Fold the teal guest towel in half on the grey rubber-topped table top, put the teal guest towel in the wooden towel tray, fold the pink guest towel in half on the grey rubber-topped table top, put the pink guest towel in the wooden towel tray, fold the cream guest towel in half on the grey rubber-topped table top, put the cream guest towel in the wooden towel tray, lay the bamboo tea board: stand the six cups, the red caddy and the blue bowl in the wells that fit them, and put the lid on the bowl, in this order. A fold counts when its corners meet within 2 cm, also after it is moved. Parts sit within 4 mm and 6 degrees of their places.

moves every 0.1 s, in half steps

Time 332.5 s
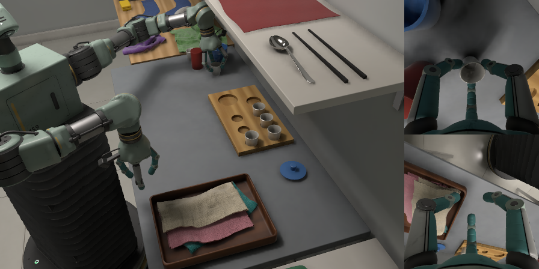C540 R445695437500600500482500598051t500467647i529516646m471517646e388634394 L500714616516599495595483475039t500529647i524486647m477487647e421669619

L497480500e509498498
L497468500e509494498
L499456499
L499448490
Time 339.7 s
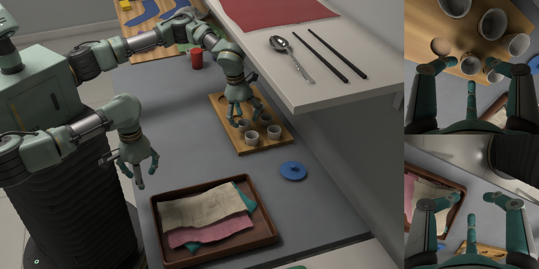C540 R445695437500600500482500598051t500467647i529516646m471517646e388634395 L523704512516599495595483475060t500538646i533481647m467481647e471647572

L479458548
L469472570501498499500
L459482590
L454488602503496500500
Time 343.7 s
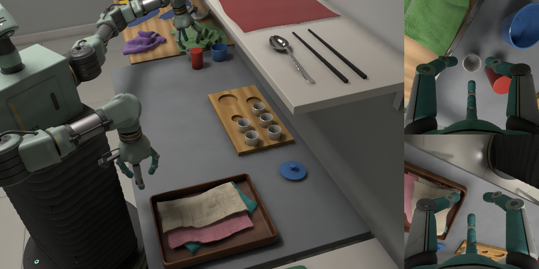C540 R445695437500600500482500598051t500467647i529516646m471517646e388634395 L471702652516599507598486486060t500538646i533481647m467481647e396660626

hold
hold
hold
hold
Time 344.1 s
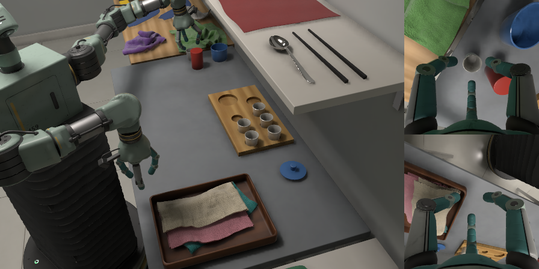C540 R445695437500600500482500598051t500467647i529516646m471517646e389634394 L471702652516598507598485486060t500538646i533481647m467481647e396661625

L499502499
L500508497
L502518496
L503526495
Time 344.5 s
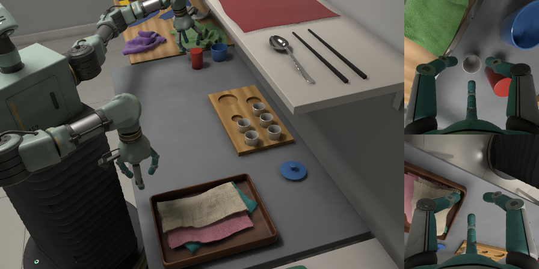C540 R445695437500600500482500598051t500467647i529516646m471517646e389634394 L471704651516599507598485486060t500538646i533481647m467481647e397662625

L504532496
L503532497
L500534497
L499532499
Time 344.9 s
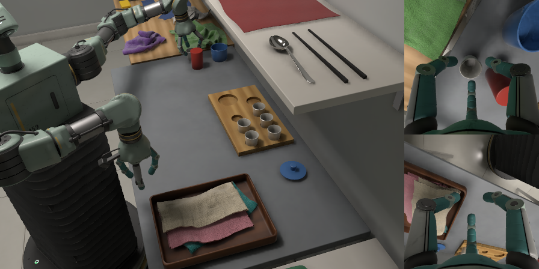C540 R445695437500600500482500598051t500467647i529516646m471517646e389634394 L472710651516599507598485486060t500538646i533481647m467481647e397665625

L499528499
L497522500500500500500e506524498
L497512500e507514499
Le504510499
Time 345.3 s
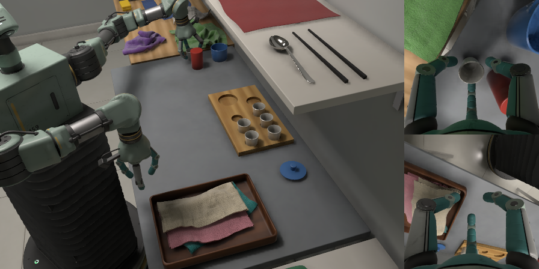C540 R445695437500600500482500598051t500467647i529516646m471517646e388634395 L472714651516599507598486486060t500538646i533481647m467481647e397668625

hold
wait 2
Lt500496501i495503500m505502500
hold
Lt500495500i495503500m505502500
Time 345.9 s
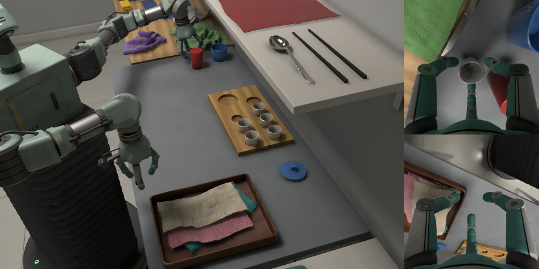C540 R445695437500600500482500598051t500467647i529516646m471517646e388634395 L472714651516599507598486486054t500535647i530483647m470482647e397668625

Lt500494500i495503500m504503500
Lt500494500i495503500m504503500
Lt500494500i495503500m504503500
Lt500494500i495503500m505503500
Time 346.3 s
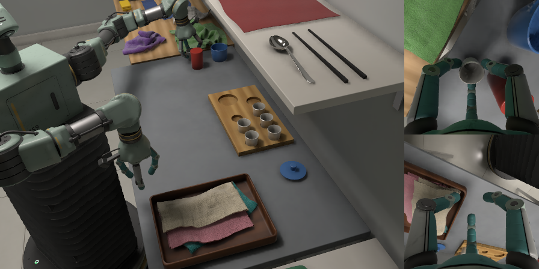C540 R445695437500600500482500598051t500467647i529516646m471517646e388634395 L472714651516599507598486486042t500529647i525485647m474485647e397668625

Lt500499500i499501500m505503500
Lt500497499i496502499m503502499
Lt500493497i491505496m507504497
Lt500494497i492504496m505503497
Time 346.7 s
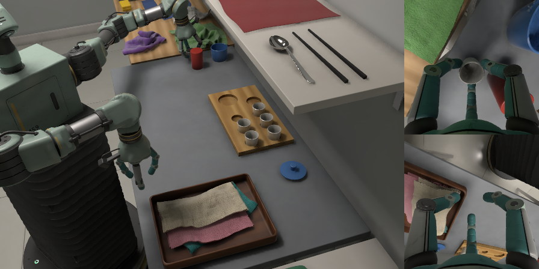C540 R445695437500600500482500598051t500467647i529516646m471517646e388634395 L472714651515599507598486486040t500528647i524486647m476486647e397668625

Li493504497
Lm506503498
Lt500495499
Li493505498m507504498
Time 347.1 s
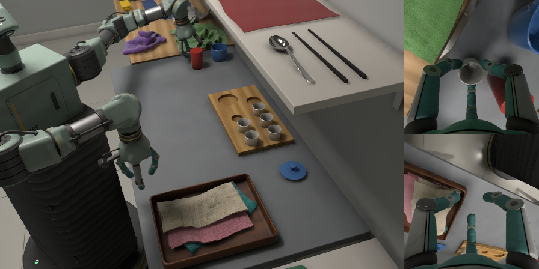C540 R445695437500600500482500598051t500467647i529516646m471517646e388634395 L472714651516599507598486486039t500527646i524486646m476486646e397668625

Lt500494498i492505497m508505497
hold
hold
L497492500i491505497
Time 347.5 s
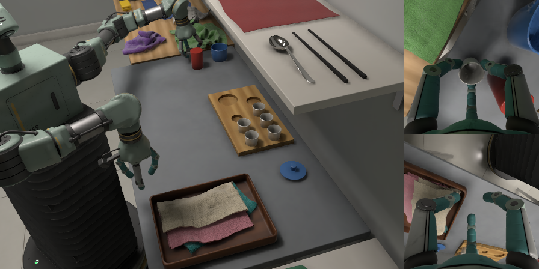C540 R445695437500600500482500598051t500467647i529516646m471517646e388634395 L472714651516599507598486486039t500527646i524486647m476486646e397668625

L497484500
L497474500
L499466499
L499456499
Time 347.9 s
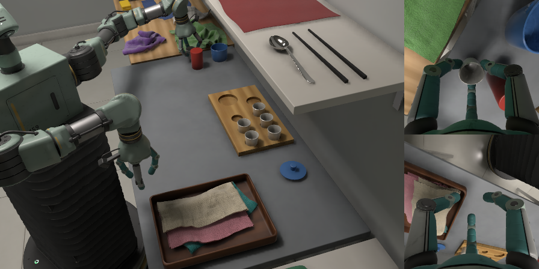C540 R445695437500600500482500598051t500467647i529516646m471517646e388634395 L472711651516599507598485486039t500527646i524486647m476486646e397666625

L497446500
L497432500
L497420500e511458501
L499412496
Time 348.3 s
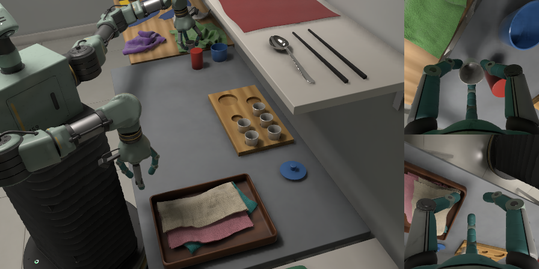C540 R445695437500600500482500598051t500467647i529516646m471517646e388634395 L472702651516599507598486486039t500527646i524486647m476486646e397660625

L502410487
L509424468
L518442444499502501500
L526466421
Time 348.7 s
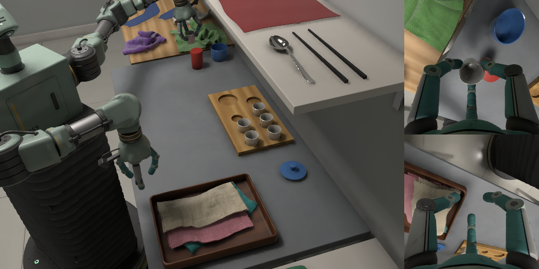C540 R445695437500600500482500598051t500467647i529516646m471517646e388634395 L473690647516599507598486486039t500527646i524486647m476486646e399653625

L531482406496504501500
L535492394e534512496
L535496392496504501500
L537498390496504501500
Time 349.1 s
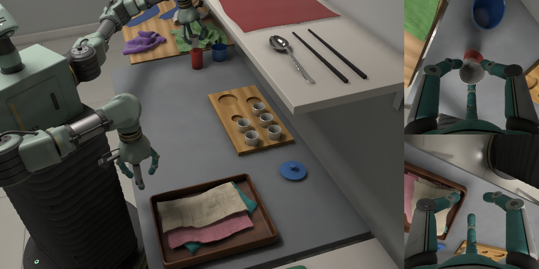C540 R445695437500600500482500598051t500467647i529516646m471517646e388634395 L479689632515599505598486484039t500527646i524486647m476486646e403653625

L535498392496504501500
L537502390
L538506392497504500500e557518489
L541510392e565520486
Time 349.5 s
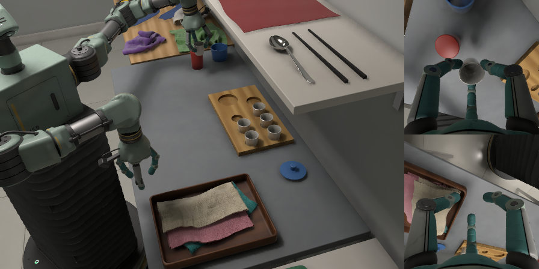C540 R445695437500600500482500598051t500467647i529516646m471517646e388634395 L484689615514599503598487483039t500527646i524486647m476486646e410654623

L542512393e570518483
L542514393499504499500m509504497e568514480
Re501504501 L542514393e572512476
L542514393499504499500e575510471
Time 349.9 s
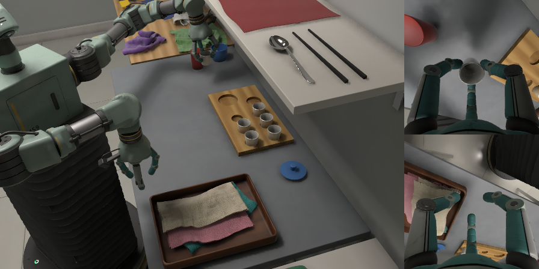C540 R445695437500600500482500598051t500467647i529516646m471517646e388634395 L491692598515599503597486481039t500527646i524486647m476486646e420657620

L542514393500504500500e576508468
L541514395e580502464
L541516395500504500500e578498461
L541514395e576496457
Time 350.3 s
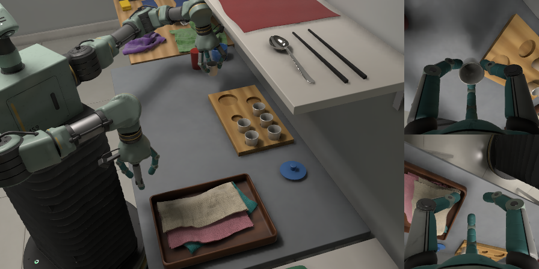C540 R445695437500600500482500598051t500467647i529516646m471517646e388634394 L498695582515599502597486479039t500527646i524486647m476486646e432658615

L541514392499504499500e578494455
L541514392499504499500
L541514392
L542516393500504500500
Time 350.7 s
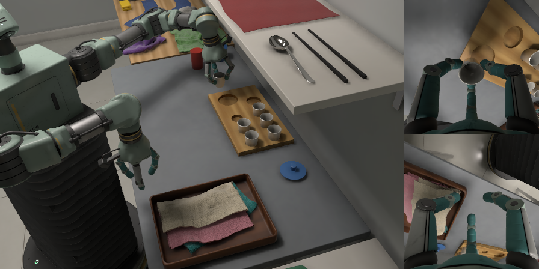C540 R445695437500600500482500598051t500467647i529516646m471517646e388634395 L504698565515599502596486477039t500527646i524486647m476486646e443657608

L541514395500504500500
L540516398
L539514399499504499500
L535516407
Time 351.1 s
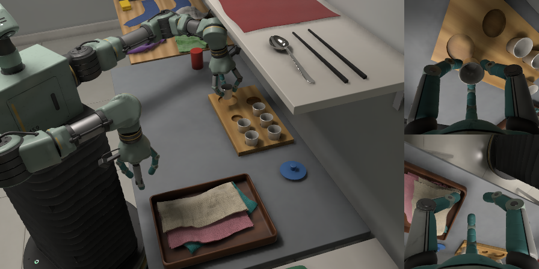C540 R445695437500600500482500598051t500467647i529516646m471517646e388634395 L511701549515599502596486475039t500527646i524486647m476486646e455655598

L531516414e555492435
L526516426e548492442
L521514436
L516510449
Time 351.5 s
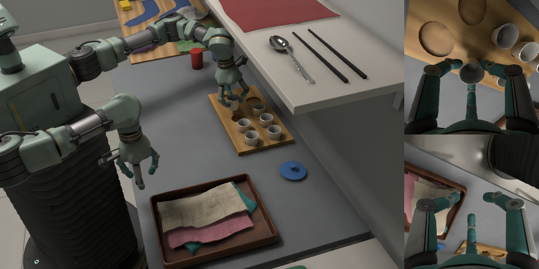C540 R445695437500600500482500598051t500467647i529516646m471517646e388634395 L516704536515599501596486475039t500527646i524486647m476486646e462654589

L512508460t500494499m508506497
L509506471
L506504476
hold
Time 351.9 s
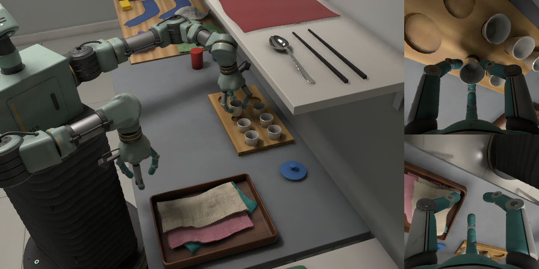C540 R445695437500600500482500598051t500467647i529516646m471517646e388634395 L518705530515599501596486475039t500527647i524486647m476487646e465654585

L501498492
hold
hold
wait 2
L497498500
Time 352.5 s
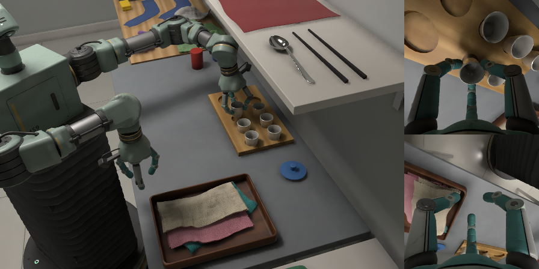C540 R445695437500600500482500598051t500467647i529516646m471517646e388634395 L518706529515599501596486475039t500527647i524486647m476487646e466654584

L496502498503500500500
L497506497
L499508496504500499500
L499510496504500499500
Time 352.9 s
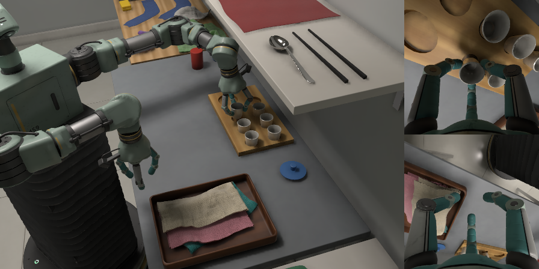C540 R445695437500600500482500598051t500467647i529516646m471517646e388634395 L518707529515599503596486475039t500527647i524486647m476487646e466654583

L497512497504500499500m509504497
L496512498
L497512500
L497512500501500499500
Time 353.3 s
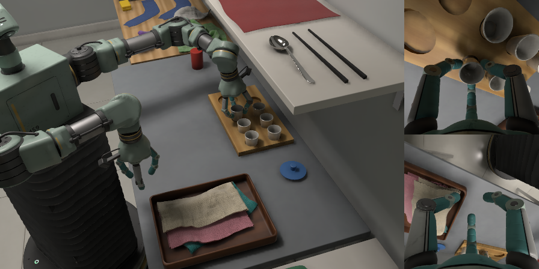C540 R445695437500600500482500598051t500467647i529516646m471517646e388634395 L518709529515599504596486474039t500527647i524486647m476486646e466655583

L497512500
L497512500
L497512500
L497510500
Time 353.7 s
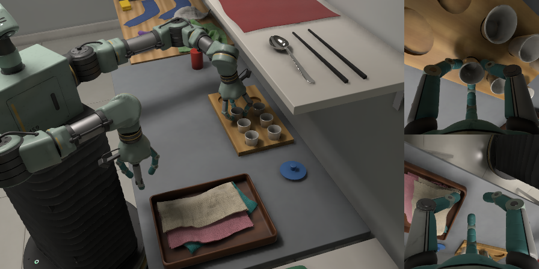C540 R445695437500600500482500598051t500467647i529516646m471517646e388634395 L518712529516599505596486474039t500527647i524486647m476486646e467656583

L497506500
hold
L497496500
hold
hold
